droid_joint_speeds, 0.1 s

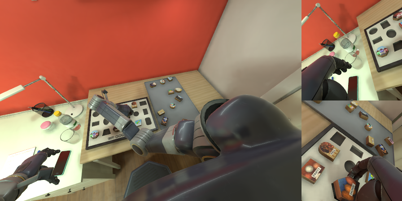R joints -41 44 20 55 -45 -115 122, 496 -67 54, 7 2 -100, -25 -97 -4, 41, tips 15 18 124, 23 74 125, 7 74 125, -10 43 56, -22 42 51. L joints 107 62 -99 141 46 -75 33, 330 273 186, 0 -1 -100, -100 0 0, 96, tips 15 12 123, 21 -106 124, 4 -106 125, -13 -107 122, -28 -104 102. Torso joints 639. Base. Head -31 52. Camera 97 -36 673, 53 -31 -79, -51 -86 0

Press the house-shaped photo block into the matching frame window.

[0.00, 0.00, 0.00, 0.00, 0.00, 0.00, 0.00, 0.72, 0.000, 0.000, 0.000, 0.000, 0.000, 0.000, 0.000, 0.000, 0.000, 0.000, 0.000, 0.000, 0.000, 0.000, 0.000, 0.00, 0.00, 0.00, 0.00, 0.00, 0.00, 0.00, 0.00, 0.000, 0.000, 0.000, 0.000, 0.000, 0.000, 0.000, 0.000, 0.000, 0.000, 0.000, 0.000, 0.000, 0.000, 0.000, 0.000, 0.000, 0.000, 0.00, 0.00, 0.00]
